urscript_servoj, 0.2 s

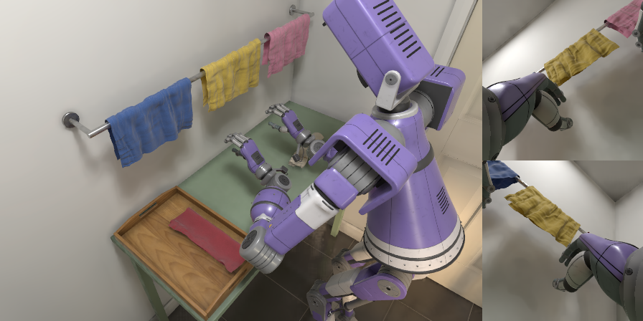R joints 15 16 -28 110 -109 -34 112, 512 -105 221, 98 0 -22, 22 0 98, 38, tips 15 20 124, 21 73 125, 4 73 125, -12 74 121. L joints 43 40 -69 112 -82 -71 107, 507 110 224, 98 1 -22, -22 0 -98, 38, tips 15 -21 125, 21 -73 125, 4 -73 125, -12 -74 121. Torso joints 482. Base. Camera -131 751 972, 51 -54 -68, -74 -67 -2
servoj([0.2668, 0.2831, -0.4897, 1.9214, -1.8991, -0.5994, 1.9580]) # right
rq_move(155) # right
set_thumb([0.015, 0.020, 0.124]) # right
set_index([0.021, 0.073, 0.125]) # right
set_middle([0.004, 0.073, 0.125]) # right
set_ring([-0.012, 0.074, 0.121]) # right
servoj([0.7559, 0.7003, -1.2024, 1.9497, -1.4302, -1.2375, 1.8668]) # left
rq_move(155) # left
set_thumb([0.015, -0.021, 0.125]) # left
set_index([0.021, -0.073, 0.125]) # left
set_middle([0.004, -0.073, 0.125]) # left
set_ring([-0.012, -0.074, 0.121]) # left
set_torso([0.482])
set_base([0.000, 0.000, 0.0000])

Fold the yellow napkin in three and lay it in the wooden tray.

servoj([0.3641, 0.3266, -0.5709, 1.8292, -2.0416, -0.7388, 2.1320]) # right
rq_move(154) # right
servoj([0.7826, 0.6844, -1.1976, 1.8868, -1.5602, -1.2691, 1.9428]) # left
rq_move(154) # left
set_ring([-0.012, -0.073, 0.121]) # left
set_base([0.000, 0.000, -0.0004])
